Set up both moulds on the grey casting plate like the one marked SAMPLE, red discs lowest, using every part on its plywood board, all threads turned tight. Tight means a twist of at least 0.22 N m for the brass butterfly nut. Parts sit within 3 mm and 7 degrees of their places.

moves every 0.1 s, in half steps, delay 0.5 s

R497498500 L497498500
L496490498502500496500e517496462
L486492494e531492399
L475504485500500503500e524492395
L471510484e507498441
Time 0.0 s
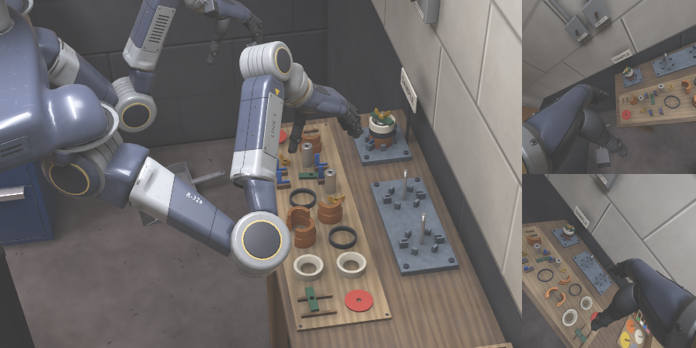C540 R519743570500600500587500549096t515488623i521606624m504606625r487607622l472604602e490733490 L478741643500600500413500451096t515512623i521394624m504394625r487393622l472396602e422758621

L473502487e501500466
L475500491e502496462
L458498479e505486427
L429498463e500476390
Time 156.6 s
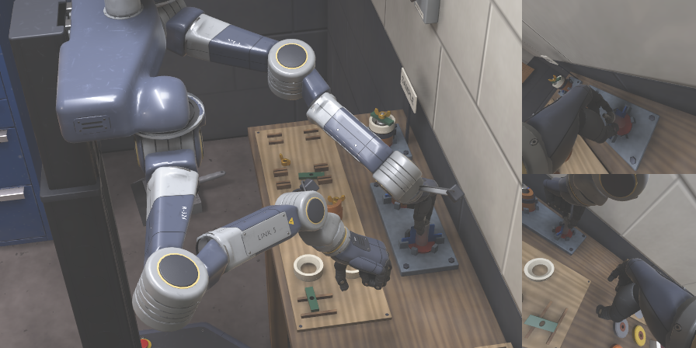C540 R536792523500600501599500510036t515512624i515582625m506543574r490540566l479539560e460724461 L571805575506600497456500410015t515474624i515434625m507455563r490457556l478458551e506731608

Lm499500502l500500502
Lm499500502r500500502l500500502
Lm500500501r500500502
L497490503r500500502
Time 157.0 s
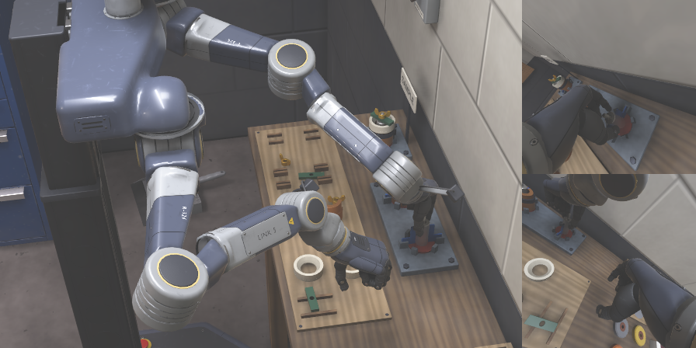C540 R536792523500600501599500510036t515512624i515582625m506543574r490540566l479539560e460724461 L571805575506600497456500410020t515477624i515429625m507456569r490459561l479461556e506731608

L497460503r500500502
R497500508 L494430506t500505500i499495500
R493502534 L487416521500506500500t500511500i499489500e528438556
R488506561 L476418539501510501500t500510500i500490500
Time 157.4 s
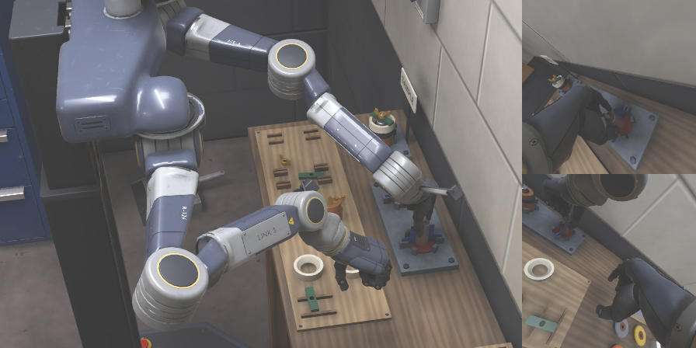C540 R536792523500600501599500510036t515512624i515582625m506543574r490540566l479539560e460724461 L571805575506600497456500410020t515478624i516429626m506456574r490459564l479461559e506731608

R487508576501500501500 L466444560500516503500
R488508583503500500500 L456474572500520503500
R486510590e578556533 L448490585501522501500e507470618
R483512599503500500500e591558549 L442496593501526501500e495468620
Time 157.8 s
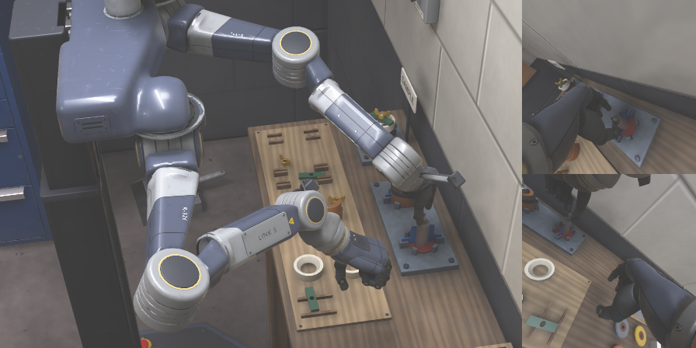C540 R536792526500600501599500510036t515512624i515582625m506543574r490540566l479539560e462726461 L570793577506600497455500411027t515482624i515424626m506456574r490459566l479461560e510723616

R482512606e597562565 L438498600500528503500e484470625
R483512610503500500500e595564580 L436500604501528504500e474472624
R483514610503500500500e587560591 L436500604503528503500e460470618
R483514610503500500500e577554601 L436500604503528503500e447470613
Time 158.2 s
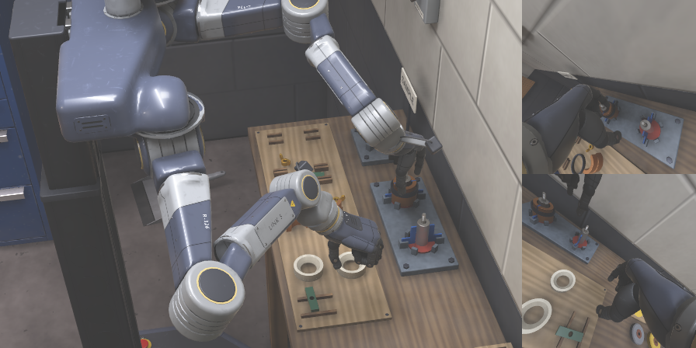C540 R533795543500600502599500510036t515512624i515582625m506543574r490540566l479539560e476738467 L562785592505600497443501418036t515488624i515418626m506456574r490459566l479461560e514713640

R482514608503500500500e565548606 L436500604503528503500e435468611
R482516608503500500500e555542610 L436500604501528501500e421468608
R483516601e542532603 L436504602501528501500e407468602
R486512582503500500500e527522584 L436508602501528501500e391492603
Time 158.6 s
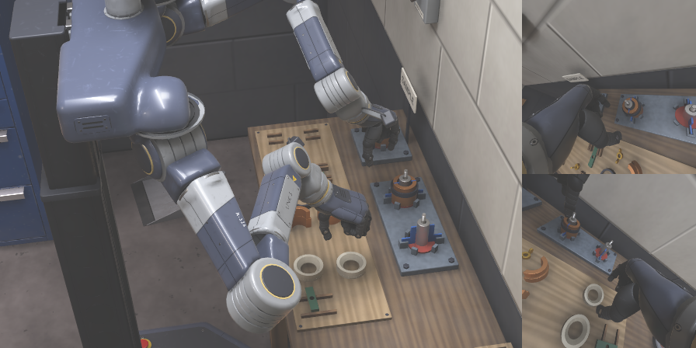C540 R530798567500600505599500510036t515512624i515582625m506543574r490540566l479539560e496751483 L548785614503600497427501432036t515488624i515418626m506456574r490459566l479461560e508706667

R489508555 L436514602503528500500e367528607
R494504525 L438520600503528500500e352528591
L442522593503526500500e358498560
L453518575503522500500e387480532
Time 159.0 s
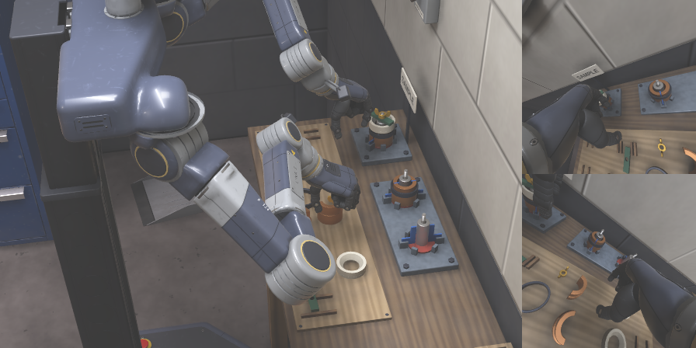C540 R526801590499600506599500510036t515512624i515582625m506543574r490540566l479539560e508760507 L535785636501600498414500449036t515488624i515418626m506456574r490459566l479461560e491699691

L467512553503514500500e423480515
R500500497 L482506525
hold
L500500500500500500500
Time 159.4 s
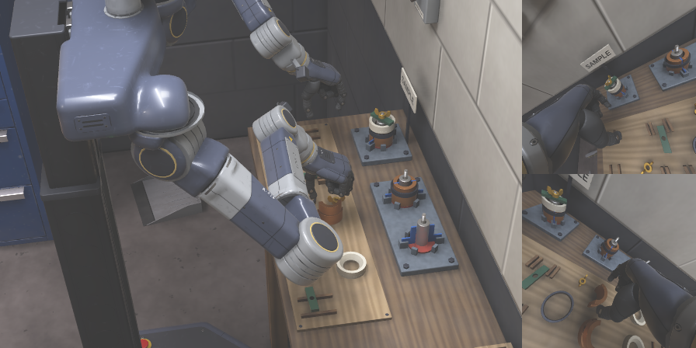C540 R525802598499600507600500510036t515512624i515582625m506543574r490540566l479539560e510762514 L522790658501600499405501468036t515488624i515418626m506456574r490459566l479461560e460702709

hold
hold
hold
hold
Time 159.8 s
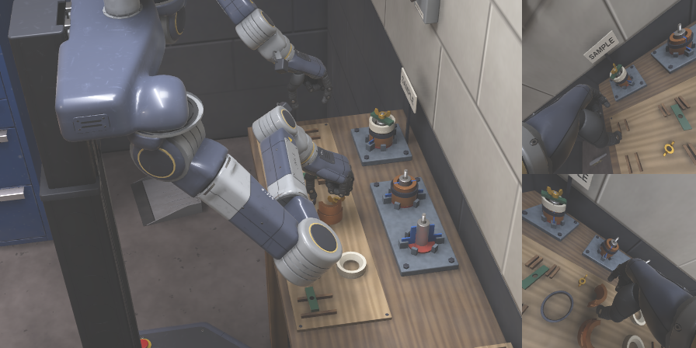C540 R525802598499600507600500510036t515512624i515582625m506543574r490540566l479539560e510762514 L517791665501600500403501475036t515488624i515418626m506456574r490459566l479461560e450699711

R499500496 L500498494
hold
L499500496
hold
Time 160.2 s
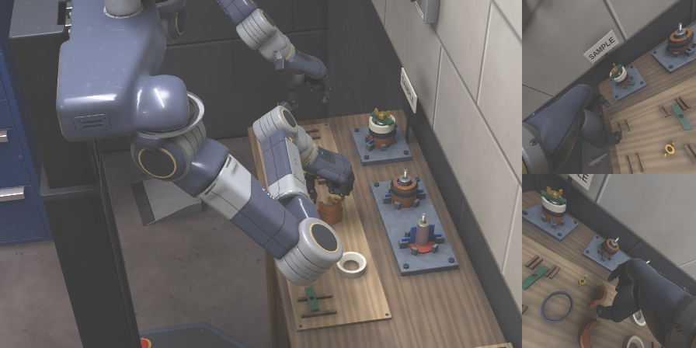C540 R525802598499600507600500510036t515512624i515582625m506543574r490540566l479539560e510762514 L517792665501600500403501475036t515488624i515418626m506456574r490459566l479461560e450699711

hold
R499500499
R499508499
R499518499
R497528500
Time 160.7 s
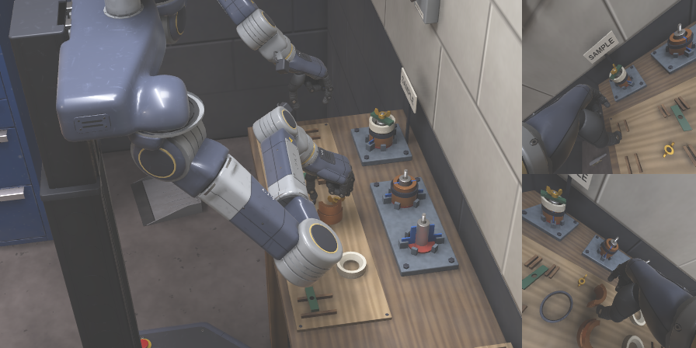C540 R525802597499600507600500510036t515512624i515582625m506543574r490540566l479539560e510762514 L517792665501600500403501475036t515488624i515418626m506456574r490459566l479461560e450700711

R499532499
R499526499
R499516499
R499508499
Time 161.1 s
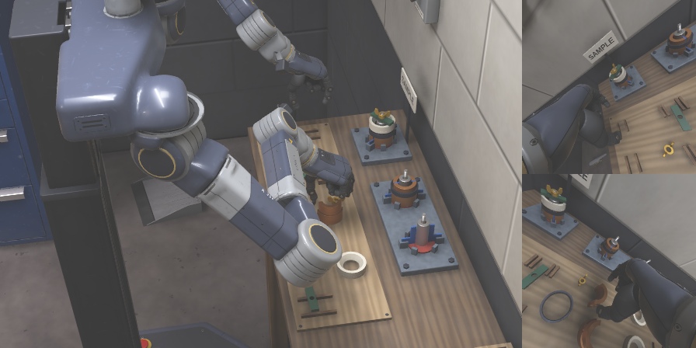C540 R525804598499600507599500510036t515512624i515582625m506543574r490540566l479539560e509763513 L517792665501600500403501475036t515488624i515418626m506456574r490459566l479461560e450700711

hold
hold
Rt500504500i500496500
Rt500512500i500488500
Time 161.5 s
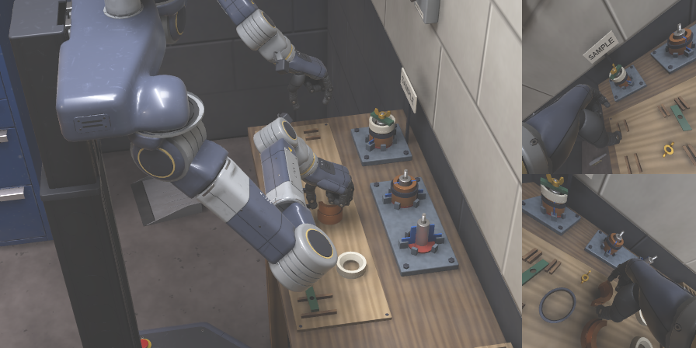C540 R525810598499600507599500510036t515512624i515582625m506543574r490540566l479539560e508765513 L517792665501600500403501475036t515488624i515418626m506456574r490459566l479461560e450700711

Rt500512500
Rt500511500i500488500
Rt500504499i500494499
R499500499t501515497i502483496m500500497r500500497l500500498
Rt503526493i504472491l501500497
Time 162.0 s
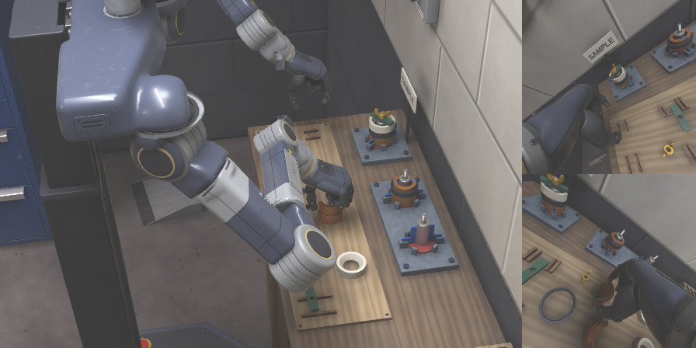C540 R525811598499600507600500510029t515516624i515577626m506543574r490540566l479539560e507765513 L517792665501600500403501475036t515488624i515418626m506456574r490459566l479461560e450700711

Rt503529491i504471490m500500497r500500497
Rt503531491i504469490m500500497r500500497l501501497
R497494500m500500497r500500497
R499490499m500500497r500500497l500500498
R502478496i505470490m500500497r500500497l500500498e510486499
R507464493
